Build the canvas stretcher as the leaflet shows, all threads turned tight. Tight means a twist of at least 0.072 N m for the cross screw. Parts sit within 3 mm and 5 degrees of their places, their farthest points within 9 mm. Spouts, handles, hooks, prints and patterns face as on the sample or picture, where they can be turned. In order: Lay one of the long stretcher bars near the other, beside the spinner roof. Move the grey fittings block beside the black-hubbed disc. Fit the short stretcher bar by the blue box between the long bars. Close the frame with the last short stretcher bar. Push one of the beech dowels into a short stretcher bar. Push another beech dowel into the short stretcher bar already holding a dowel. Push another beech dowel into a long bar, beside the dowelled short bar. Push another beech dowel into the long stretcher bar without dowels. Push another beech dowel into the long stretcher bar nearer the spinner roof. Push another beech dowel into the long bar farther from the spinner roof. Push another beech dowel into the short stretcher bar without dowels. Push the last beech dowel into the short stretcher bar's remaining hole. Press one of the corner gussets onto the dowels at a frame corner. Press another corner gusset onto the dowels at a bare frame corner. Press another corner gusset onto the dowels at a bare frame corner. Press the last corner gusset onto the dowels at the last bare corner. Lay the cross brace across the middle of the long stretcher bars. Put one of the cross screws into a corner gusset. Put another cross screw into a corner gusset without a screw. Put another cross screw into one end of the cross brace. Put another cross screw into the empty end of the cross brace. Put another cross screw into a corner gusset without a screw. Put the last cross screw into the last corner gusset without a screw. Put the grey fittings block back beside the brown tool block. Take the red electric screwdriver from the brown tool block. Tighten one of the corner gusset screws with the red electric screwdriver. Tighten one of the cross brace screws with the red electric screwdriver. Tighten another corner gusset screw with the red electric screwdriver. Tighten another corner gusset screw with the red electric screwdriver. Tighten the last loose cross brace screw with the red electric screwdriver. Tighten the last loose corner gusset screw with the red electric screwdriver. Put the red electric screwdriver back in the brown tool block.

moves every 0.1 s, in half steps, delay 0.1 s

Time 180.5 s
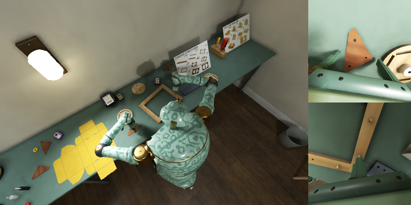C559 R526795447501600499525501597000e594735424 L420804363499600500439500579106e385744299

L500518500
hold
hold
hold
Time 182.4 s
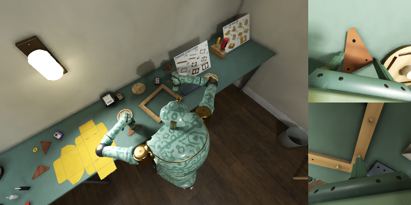C559 R526795447501600499525501597000e594735424 L420804363499600500440500580087e386745300

L509466504500560500500
L516478509500576500500
L523486512500580500500
L530490517500582500500e504478536
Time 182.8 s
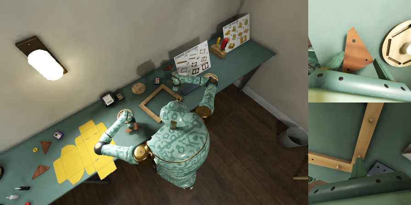C559 R526795447501600499525501597000e594735424 L422798365499600500479500598087e385740302

L538492521500582500500e506476542
L548494528500580498500
L557494532502580498500
L564496537502582500500
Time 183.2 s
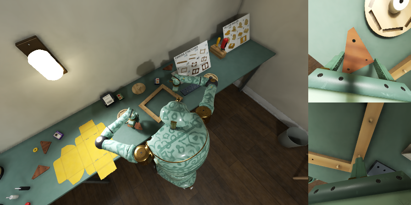C559 R526795447501600499525501597000e594735424 L431796370499600500537501593087e387735311

L568496540502582500500
L563498535500582500500
L552498531500580500500
L548498528500580498500
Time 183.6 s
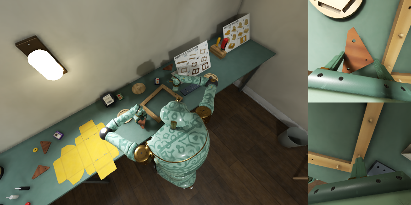C559 R526795447501600499525501597000e594735424 L444796377499600500583501556087e393733326

L547496526500582498500
L547498526502582500500
L546498528502582500500
L548498528500580500500
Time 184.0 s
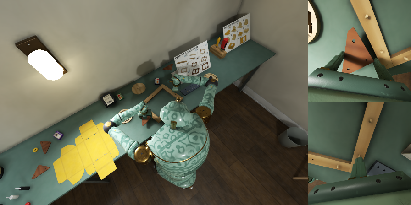C559 R526795447501600499525501597000e594735424 L454796383499600501600501500087e399729336

L547496526500580500500
L547498526502582498500
L545498526502582498500
L546498528500580500500
